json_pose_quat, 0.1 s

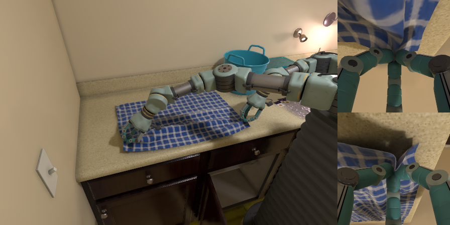R 383 249 43, 1 37 -93, -84 51 19, 0, tips 0 -9 144, 5 6 143, -5 2 142. L 388 843 54, 5 60 -80, -89 -34 -31, 3, tips 0 11 145, 9 -4 146, -7 -3 146. Camera -286 857 674, 77 -23 -59, -28 -96 1
{"right": {"position": [0.383, 0.249, 0.043], "rotation": [0.097, -0.470, 0.862, 0.163], "gripper": 0.000, "thumb": [0.000, -0.009, 0.144], "index": [0.005, 0.006, 0.143], "middle": [-0.005, 0.002, 0.142]}, "left": {"position": [0.388, 0.843, 0.054], "rotation": [0.281, -0.805, 0.501, 0.147], "gripper": 0.003, "thumb": [0.000, 0.011, 0.145], "index": [0.009, -0.004, 0.146], "middle": [-0.007, -0.003, 0.146]}}

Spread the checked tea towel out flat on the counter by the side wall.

{"right": {"position": [0.384, 0.249, 0.041], "gripper": 0.011, "thumb": [0.000, 0.008, 0.134], "index": [-0.014, -0.007, 0.127], "middle": [0.014, -0.009, 0.127]}, "left": {"position": [0.389, 0.845, 0.051], "gripper": 0.000, "thumb": [0.000, 0.009, 0.144], "index": [0.004, -0.003, 0.144], "middle": [-0.003, -0.002, 0.144]}}
